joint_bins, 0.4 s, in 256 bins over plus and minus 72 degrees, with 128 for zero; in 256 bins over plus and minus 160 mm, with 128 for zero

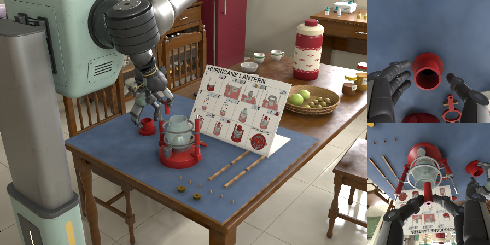R joints 105 -5 -121 121 -71 -24 129, 425 6 266, 44 -3 -90, 7 100 0, 11, tips 0 -16 144, 23 83 144, 0 13 145, -23 84 143. L joints 79 29 -124 72 -49 2 -59, 554 254 67, 0 0 -100, 96 -27 0, 72, tips 0 46 145, 23 -44 146, 0 -45 147, -23 -44 146. Torso joints 888. Base. Camera -574 -951 863, 68 59 -44, 65 -76 -3

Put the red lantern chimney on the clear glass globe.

131 122 138 108 127 142 111 0 128 128 128 128 128 128 128 128 128 128 128 128 128 128 128 128 128 128 128 147 128 128 128 128 128 128 128 128 128 128 128 128 128 128 128 128
